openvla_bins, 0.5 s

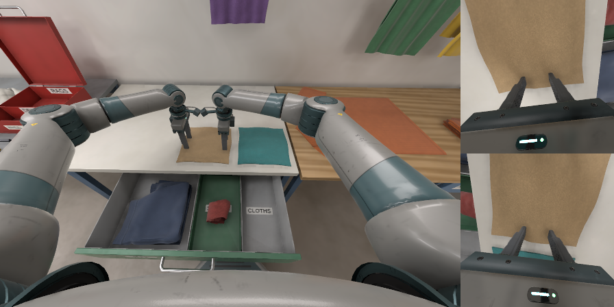R -26 -55 804, 0 62 78, 4 -78 62, 60. L -219 -62 809, 0 62 79, -4 78 -62, 61. Base. Head 0 51. Camera 793, 0 -62 -78

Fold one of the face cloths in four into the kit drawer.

128 128 128 128 128 128 106 128 128 128 128 128 128 107 128 128 128 128 128
